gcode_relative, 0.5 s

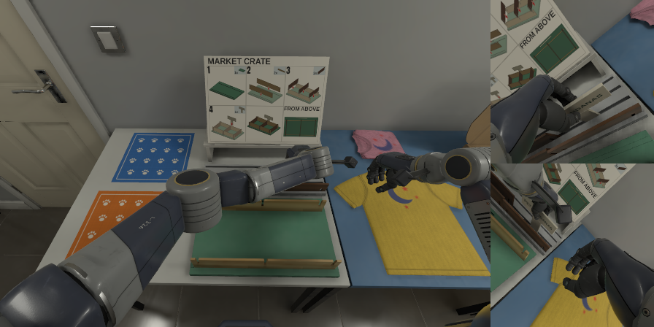R 474 -359 208, 0 0 -100, 97 24 0, 13, tips 15 33 124, 21 60 125, 4 61 125, -12 62 122, -28 63 109. L 602 -188 113, 11 0 -99, -99 1 -11, 2, tips 15 -38 124, 24 -55 126, 6 -55 125, -10 -40 64, -21 -39 58. Base. Head 0 50. Camera 112 -3 727, 64 0 -77, 0 -100 0

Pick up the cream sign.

T1 G91 G1 X0.0 Y0.0 Z0.0 A0.0 B0.0 C0.0 S12.9
T2 G91 G1 X0.0 Y-0.3 Z7.7 A0.0 B0.0 C0.0 S0.0
T2 M100 (ring) 0.2 -0.8 -5.0
T2 M100 (little) -0.2 -0.1 -3.9
